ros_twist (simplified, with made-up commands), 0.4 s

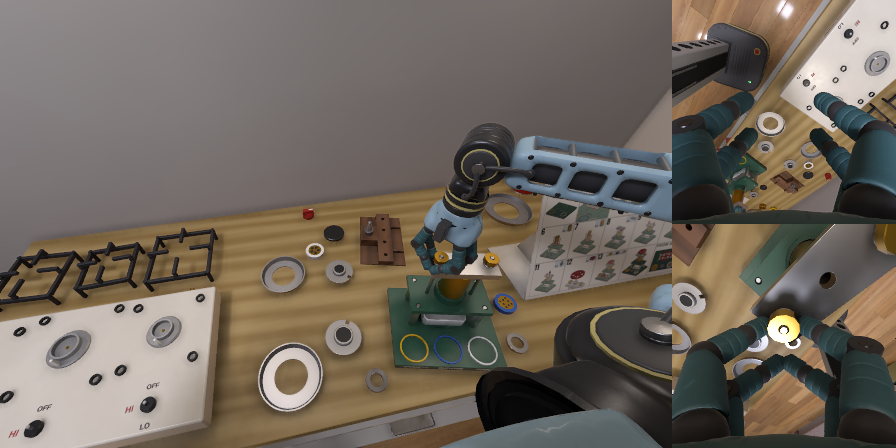R 322 -357 230, -2 8 -100, -96 -28 0, 19, tips 18 -18 130, 19 18 131, -19 6 126, -19 -6 127. L 303 239 424, 0 0 -100, 94 33 0, 49, tips 19 33 131, 19 -33 131, -19 -33 131, -19 33 131. Base. Head -29 46. Camera 124 -40 668, 61 -33 -72, -48 -88 0

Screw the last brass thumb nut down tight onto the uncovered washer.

right_twist: {linear: {x: 0.009, y: 0.002, z: 0.000}, angular: {x: 0.00, y: 0.00, z: -0.52}}
right_gripper: {position: 0.004}
right_thumb: {thumb_x: 0.000, thumb_y: 0.002, thumb_z: -0.002}
right_index: {index_x: 0.000, index_y: -0.003, index_z: -0.003}
right_middle: {middle_x: 0.000, middle_y: -0.004, middle_z: -0.003}
right_ring: {ring_x: 0.000, ring_y: 0.006, ring_z: -0.003}
left_twist: {linear: {x: 0.000, y: 0.000, z: 0.000}, angular: {x: 0.00, y: 0.00, z: 0.00}}
left_gripper: {position: 0.050}
left_thumb: {thumb_x: 0.000, thumb_y: 0.000, thumb_z: 0.000}
left_index: {index_x: 0.000, index_y: 0.000, index_z: 0.000}
left_middle: {middle_x: 0.000, middle_y: 0.000, middle_z: 0.000}
left_ring: {ring_x: 0.000, ring_y: 0.000, ring_z: 0.000}
cmd_vel: {linear: {x: 0.000, y: 0.000}, angular: {z: 0.000}}
head: {pan: 0.00, tilt: 0.00}
